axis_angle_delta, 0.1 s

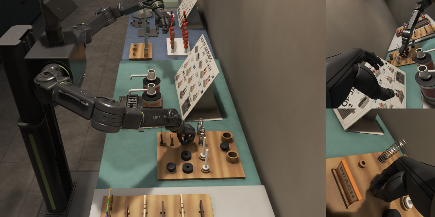R 573 -175 34, 0 0 -100, 86 51 0, 8, tips 11 25 104, 20 44 106, 5 48 105, -8 34 51, -17 33 46. L 477 297 335, 0 -39 -92, -51 79 -34, 54, tips 13 -6 105, 20 -73 105, 6 -73 105, -8 -34 55, -18 -33 50. Base. Camera 475 -1217 957, 0 81 -58, 100 -1 -1

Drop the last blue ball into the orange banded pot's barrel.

right position: 0.0 0.0 1.7; gripper: 0.0; thumb: 0.2 1.1 -0.3; index: -0.1 -0.2 -0.2; middle: 0.0 -0.3 -0.2; ring: 0.0 0.0 -0.1; little: 0.0 0.0 -0.1
left position: 0.0 0.0 0.0; gripper: 5.4; thumb: 0.0 0.0 0.0; index: 0.0 0.0 0.0; middle: 0.0 0.0 0.0; ring: 0.0 0.0 0.0; little: 0.0 0.0 0.0
base: 0.0 0.0 0.0
